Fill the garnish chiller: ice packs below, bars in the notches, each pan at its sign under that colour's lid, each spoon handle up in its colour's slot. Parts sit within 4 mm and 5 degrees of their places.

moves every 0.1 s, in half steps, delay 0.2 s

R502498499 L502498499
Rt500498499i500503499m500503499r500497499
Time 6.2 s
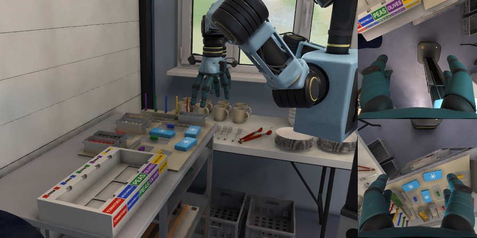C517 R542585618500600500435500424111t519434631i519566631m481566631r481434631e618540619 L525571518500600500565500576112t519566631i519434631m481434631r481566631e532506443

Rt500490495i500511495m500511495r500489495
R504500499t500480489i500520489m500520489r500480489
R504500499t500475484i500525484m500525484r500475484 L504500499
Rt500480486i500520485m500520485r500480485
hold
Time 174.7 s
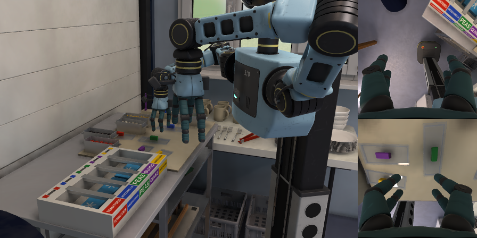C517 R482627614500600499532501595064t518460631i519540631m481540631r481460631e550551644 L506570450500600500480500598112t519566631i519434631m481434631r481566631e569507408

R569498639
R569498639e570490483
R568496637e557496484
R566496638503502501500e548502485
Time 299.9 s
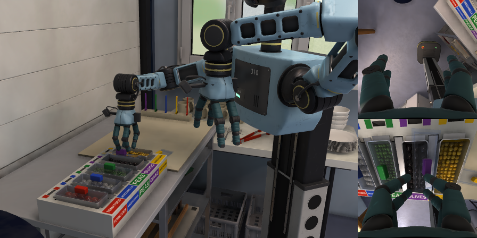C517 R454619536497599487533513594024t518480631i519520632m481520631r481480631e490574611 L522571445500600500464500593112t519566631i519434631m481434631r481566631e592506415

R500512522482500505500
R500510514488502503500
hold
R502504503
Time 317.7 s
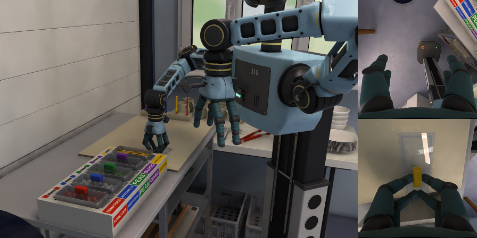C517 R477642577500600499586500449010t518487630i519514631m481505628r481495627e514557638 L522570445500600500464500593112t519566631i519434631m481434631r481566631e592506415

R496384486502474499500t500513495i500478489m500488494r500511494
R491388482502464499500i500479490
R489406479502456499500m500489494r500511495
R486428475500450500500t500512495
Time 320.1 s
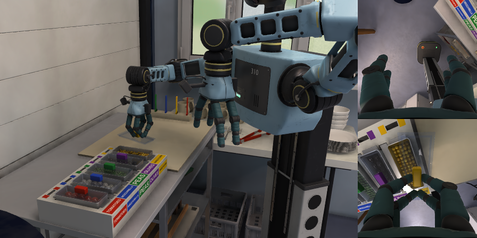C517 R464616556500600500557499582011t518486631i519513631m481506628r481494628e499569624 L522571445500600500464500593112t519566631i519434631m481434631r481566631e592506415

R492528484499466503500i500485493r500506497
R497532488500476500500
R497528492500484500500
hold
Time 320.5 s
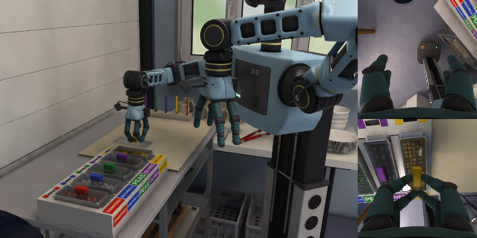C517 R462620553500600500537500593011t518486631i519513631m481506628r481494628e497572621 L522571445500600500464500593112t519566631i519434631m481434631r481566631e592506415

R502508499
hold
hold
hold
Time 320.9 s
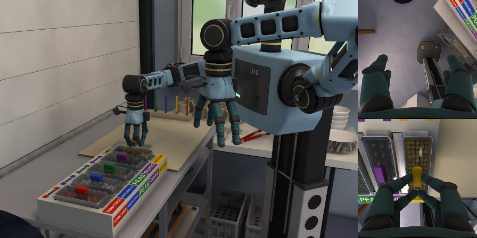C517 R461623552500600500532500595011t518486631i519513631m481506628r481494628e496573620 L522571445500600500464500593112t519566631i519434631m481434631r481566631e592506415

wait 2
R504500502
hold
R504502502
R504504502
R501510502
R501518502
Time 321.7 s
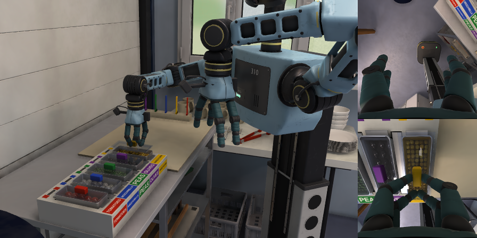C517 R462623552500600500533500595011t518486631i519513631m481506628r481494628e497573620 L522571445500600500464500593112t519566631i519434631m481434631r481566631e592506415

R503522501
R503524501
R503518501
hold
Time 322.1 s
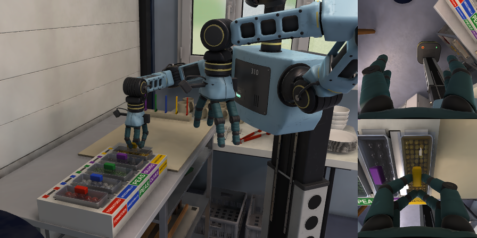C517 R462625552500600500533500595011t518486631i519513631m481506628r481494628e497574620 L522571445500600500464500593112t519566631i519434631m481434631r481566631e592506415

hold
R503502501
hold
hold
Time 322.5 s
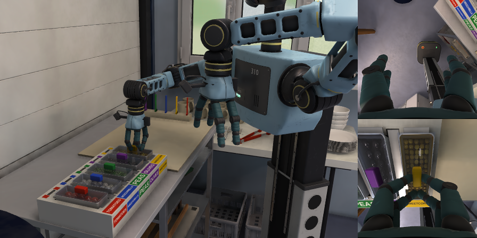C517 R462628552500600500533500595011t518486631i519513631m481506628r481494628e497574620 L522570445500600500464500593112t519566631i519434631m481434631r481566631e592506415

Rt500505499i500492498m500497499r500503499
R503498501t500499500i500500501m500499500r500499500
Rt500498500i500502500m500502500r500498500
R501494502t500496500i500504500m500504500r500496500
R501476502m500504500
R503450505500502500500t500497500
R510424527500508500500t500499500m500506501r500494501
R519408555500516500500i500501500m500507502r500493502
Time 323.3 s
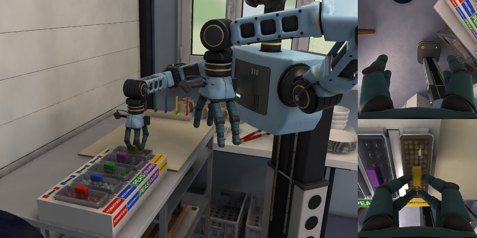C517 R462626553500600500533500595019t518482631i519517631m481509628r481490628e497574620 L522571445500600500464500593112t519566631i519434631m481434631r481566631e592506415

R531414587500526500500i500501500m500507502r500493502
R540430612500534500500i500499500m500504502r500496502
R545448631500538500500t500505499i500492498m500495499r500505499
R548462639500542500500t500503500i500498500m500500501r500501501
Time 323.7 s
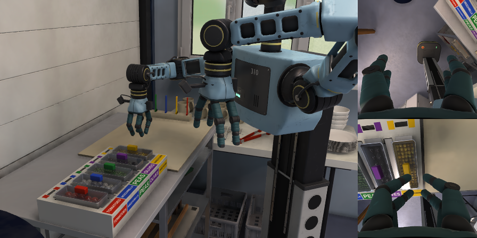C517 R464613561499600500541500591021t518481631i519518631m481516630r481484630e500567626 L522571445500600500464500593112t519566631i519434631m481434631r481566631e592506415

R549472640501542497500t500507498i500489496m500490497r500509497
R550478642501544497500t500500501i500502501m500502501r500498501e640366535
R550484642501544497500
R548488643500544500500t500497501
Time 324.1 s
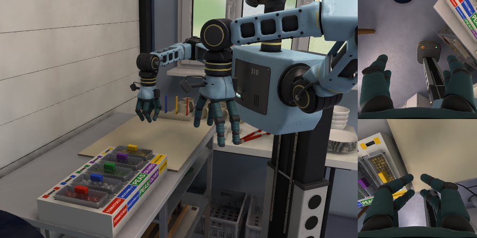C517 R471607583499600500560501580009t518486630i519512630m481512630r481488630e519546640 L522570445500600500464500593112t519566631i519434631m481434631r481566631e592506415

R551490644500544500500
R549494645500542500500
R551496644502542499500m500501500
R550498642502542499500e585472480
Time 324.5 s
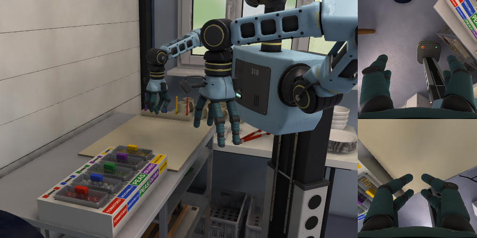C517 R479606605500600499577501563015t518484631i519516631m481515631r481484631e541529641 L522570445500600500464500593112t519566631i519434631m481434631r481566631e592506415

R550500642502544499500
R548500643503544501500
R549502645503542501500
R549502645503542501500
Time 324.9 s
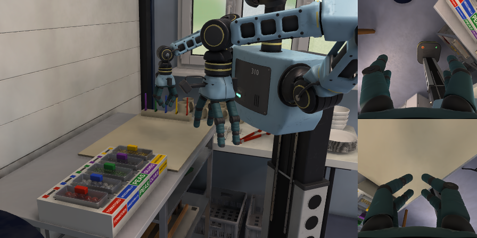C517 R486606628500600499590501544016t518484631i519516631m481516631r481484631e556523638 L522570445500600500464500593112t519566631i519434631m481434631r481566631e592506415

R551502644502542499500
R549502645502542499500
R548502643502542499500e508516505
R548504643502544499500e499522510
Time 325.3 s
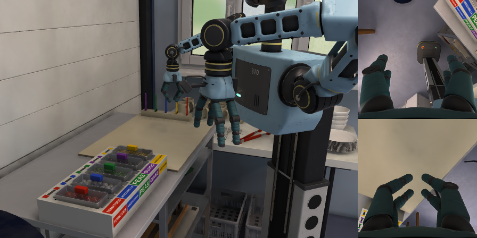C517 R494606651499600499598501521016t518484631i519516631m481516631r481484631e563522636 L522570445500600500464500593112t519566631i519434631m481434631r481566631e592506415

R548504643503544498500e491528515
R549506640502542499500e480528518
R548508639503542498500e471532521
R544512634502540499500
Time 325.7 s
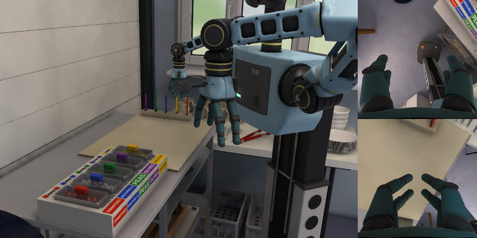C517 R501607674499600499600501498016t518484631i519516631m481516631r481484631e564525637 L522570445500600500464500593112t519566631i519434631m481434631r481566631e592506415

R540518620503536498500
R533522602502530499500
R523528576504522499500
R515528548504514499500
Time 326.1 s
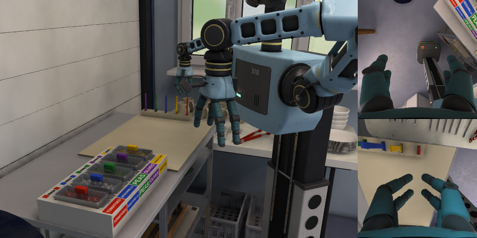C517 R508609695500600499597500476016t518484631i519516631m481516631r481484631e559531641 L522570445500600500464500593112t519566631i519434631m481434631r481566631e592506415

R506522524
R502512511502504499500
hold
hold
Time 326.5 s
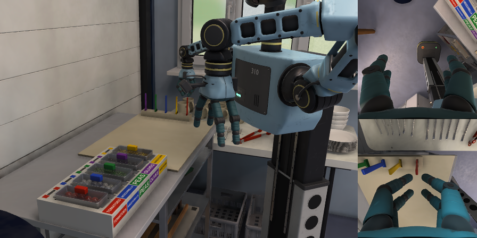C517 R511613703500600500595500469016t518484631i519516631m481516631r481484631e554536643 L522570445500600500464500593112t519566631i519434631m481434631r481566631e592506415

hold
hold
R501498497
hold
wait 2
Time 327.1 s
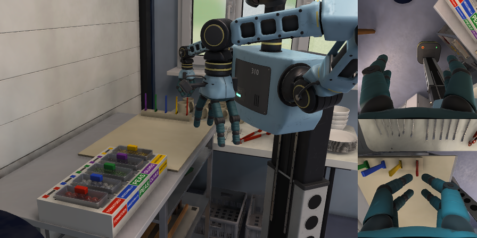C517 R510614703500600500595500468016t518484631i519516631m481516631r481484631e553537643 L522570445500600500464500593112t519566631i519434631m481434631r481566631e592506415

hold
R503500498500494500500
R503502498500488500500
R503502498500488500500
R503504498
R502516499
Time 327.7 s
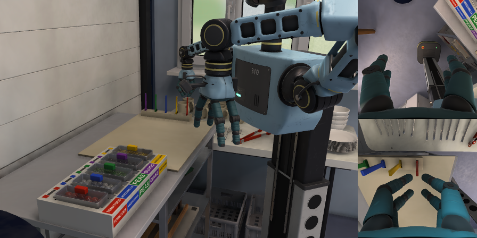C517 R511614703500600500595500470016t518484631i519516631m481516631r481484631e553537643 L522570445500600500464500593112t519566631i519434631m481434631r481566631e592506415

R501528497
R501538497
R501538497
R502528499
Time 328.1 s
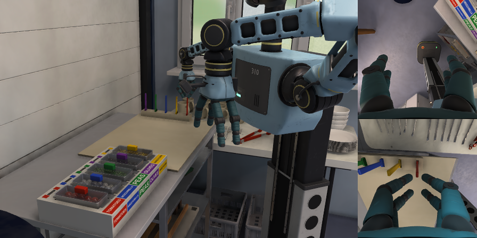C517 R511616703500600500596500473016t518484631i519516631m481516631r481484631e553538643 L522570445500600500464500593112t519566631i519434631m481434631r481566631e592506415

R502516499
hold
R502502499
hold
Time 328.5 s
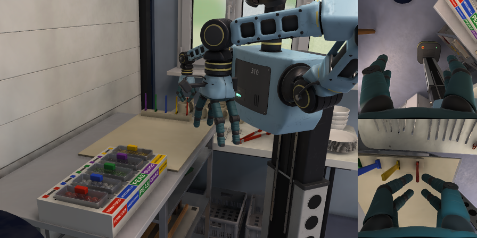C517 R511621703500600500596500473016t518484631i519516631m481516631r481484631e552540644 L522570445500600500464500593112t519566631i519434631m481434631r481566631e592506415

Rt500505500i500494500m500495500r500504500
hold
Rt500505500r500504500
Rt500505500i500494499m500495500r500505500
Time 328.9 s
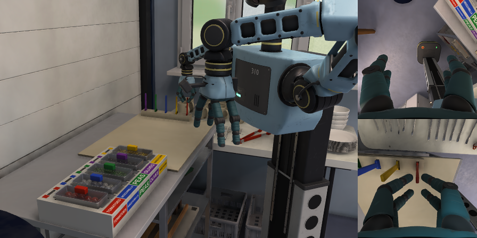C517 R511622703500600500596500473012t518486631i519514631m481514631r481485631e552540644 L522570445500600500464500593112t519566631i519434631m481434631r481566631e592506415

Rt500505500i500494500m500495500
Rt500503500i500497500m500495500r500504500
Rt500499500i500500499m500495500r500505500
Ri500500499m500496500
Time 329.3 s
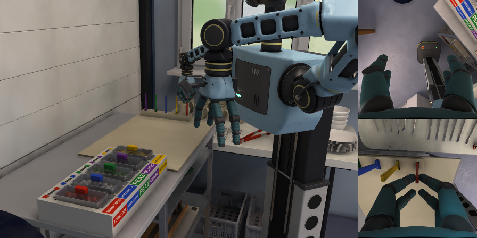C517 R511622703500600500596500473003t518490632i519509632m481509631r481490631e552540644 L522570445500600500464500593112t519566631i519434631m481434631r481566631e592506415

Rt500502499i500496499m500499500r500501500
Rt500515493i500478490m500482490r500517490
Rt500526485i500463475m500467475r500533476
Rt500532477i500456460m500459461r500541462
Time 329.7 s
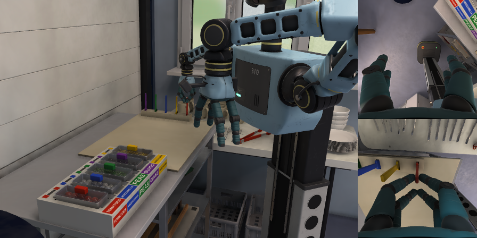C517 R511622703500600500596500473003t518490631i519509632m481506632r481492631e551540644 L522570445500600500464500593112t519566631i519434631m481434631r481566631e592506415

R503496498t500531478m500460463r500540464
R502484499
R501470497t500530480
R501454497
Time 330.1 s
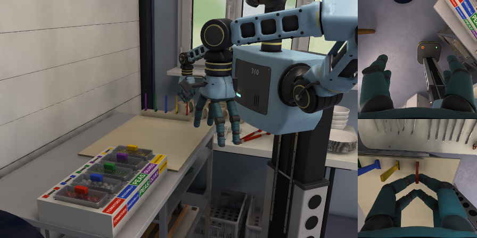C517 R511622703500600500596500473000t518492630i519507631m481504630r481495630e552540644 L522570445500600500464500593112t519566631i519434631m481434631r481566631e592506415

R502442496
R503442498
R502450499
R502466499
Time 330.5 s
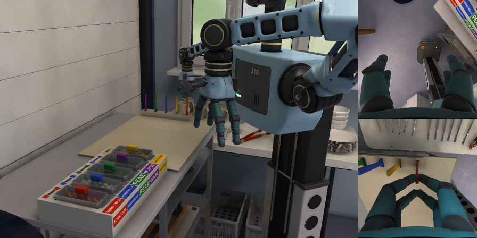C517 R511615703500600500596500473000t518492630i519507631m481504630r481495630e553537643 L522570445500600500464500593112t519566631i519434631m481434631r481566631e592506415

hold
hold
hold
hold
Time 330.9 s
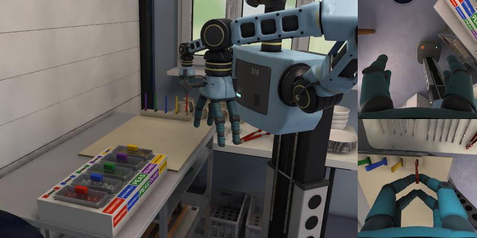C517 R511610703500600500596500473000t518492630i519507631m481504630r481495630e553535643 L522570445500600500464500593112t519566631i519434631m481434631r481566631e592506415

R502492499
R502488499
R502484499
R501484497e506502498
hold
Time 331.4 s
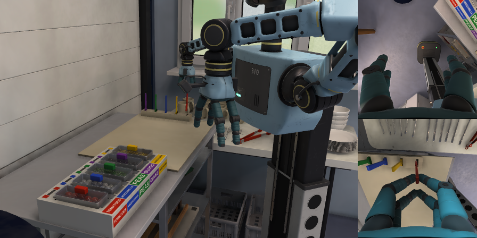C517 R511609703500600500596500473000t518492630i519507631m481504630r481495630e554534643 L522570445500600500464500593112t519566631i519434631m481434631r481566631e592506415

hold
hold
hold
B500500501
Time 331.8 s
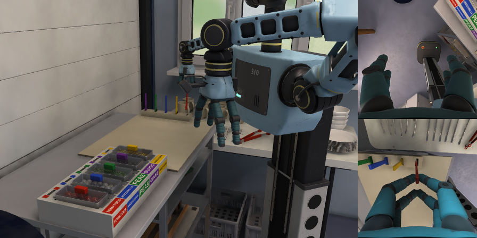C517 R511607703500600500596500473000t518492630i519507631m481504630r481495630e554535642 L522570445500600500464500593112t519566631i519434631m481434631r481566631e592506415

B503502509
B508505525
B513509542
B517511555
B519513563
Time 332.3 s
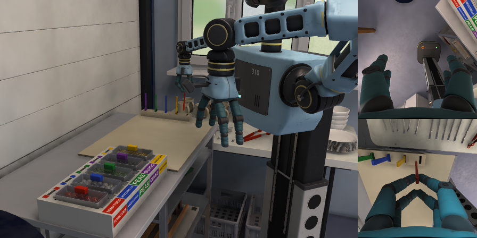C517 R505607700500600500597500477000t518492630i519507631m481504630r481495630e550535640 L524570443500600500461500592112t519566631i519434631m481434631r481566631e594506414

Ri500456459 B520514566
B520514564
B517512557
B513509544
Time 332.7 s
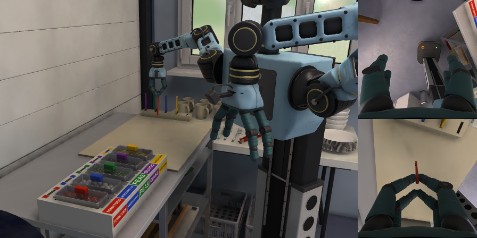C517 R469607674500600500600500494000t518492630i519507631m481504630r481495630e525535624 L535571424500600500445500583112t519566631i519434631m481434631r481566631e610506410

B508506528
hold
hold
hold
